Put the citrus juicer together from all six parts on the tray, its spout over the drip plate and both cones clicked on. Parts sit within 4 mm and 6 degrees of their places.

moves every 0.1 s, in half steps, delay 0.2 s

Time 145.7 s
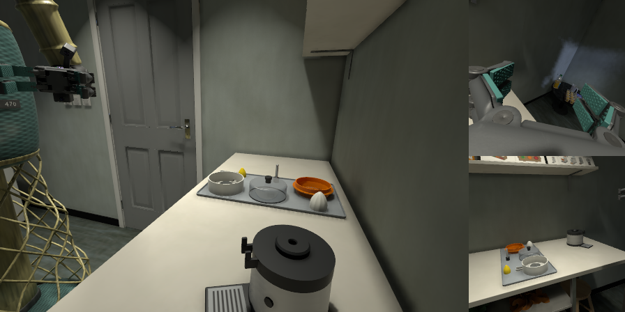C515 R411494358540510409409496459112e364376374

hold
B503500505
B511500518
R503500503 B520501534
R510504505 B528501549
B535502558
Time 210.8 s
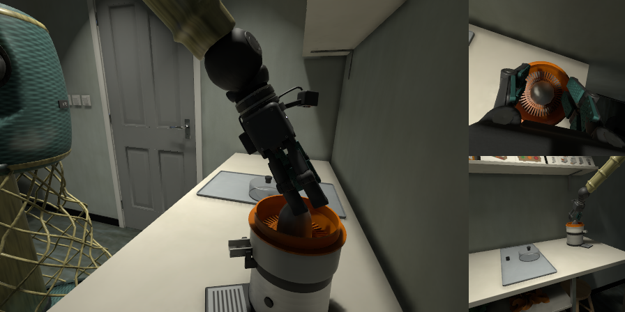C515 R532535329552584486474500404070e414408311

R499498503500500500460
R499498503500498500460
R498498501500498500460
R500498500500500500479
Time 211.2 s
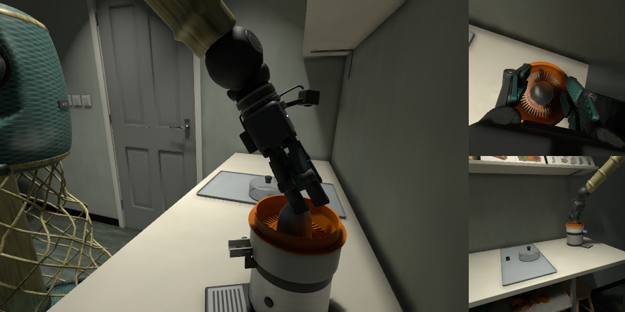C515 R532535329551585486474500404056e414408311

hold
hold
R501506502
R500516500
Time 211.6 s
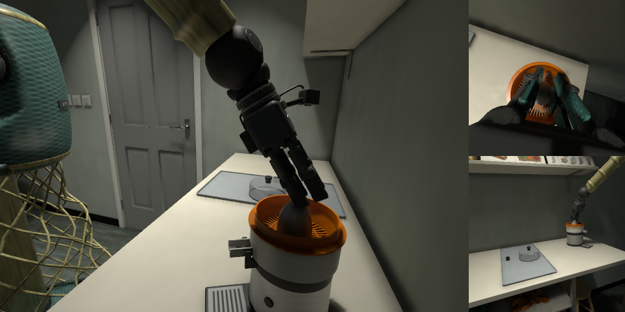C515 R532535329551585486474500403024e414408310

R502530499
R503542497
R505552496
R505562494
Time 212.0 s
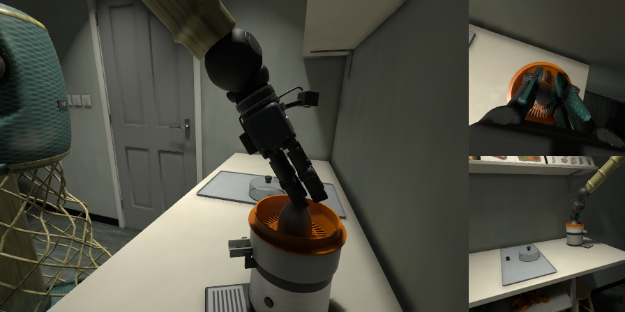C515 R532535330552584486474500403025e415409311

R506566494
R506566492501502502500
R506564492501502502506
hold
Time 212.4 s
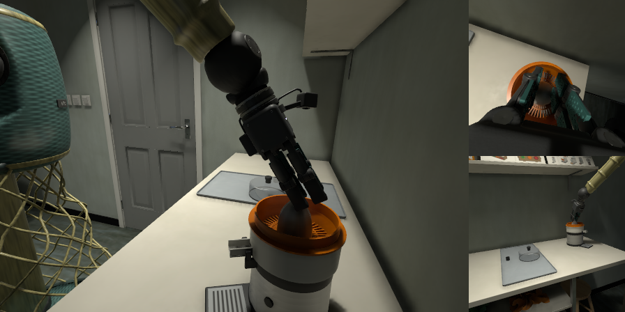C515 R532536330552584485474499403027e416410312

hold
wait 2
R504546492
R502524493
R503486495503500501500
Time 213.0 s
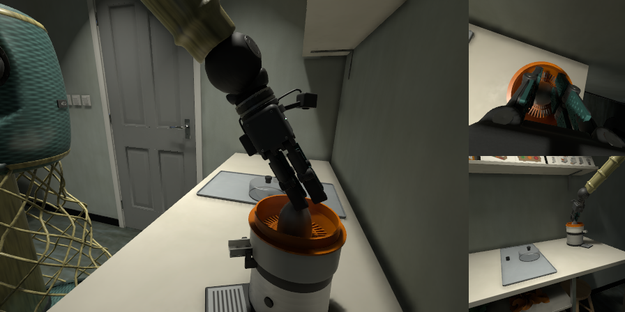C515 R532536330552584485474499403027e417409312

R499452504502500499529
R499442538500494500500
R496462575500490500500e505476530
R502496600500488500500
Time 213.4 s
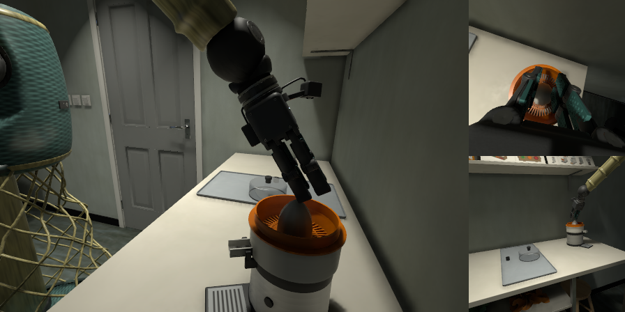C515 R533530330552584486475500403039e413407310

R504522608498486501500
R504532608501486502500
R503532604503486501500
R503532597500486500500
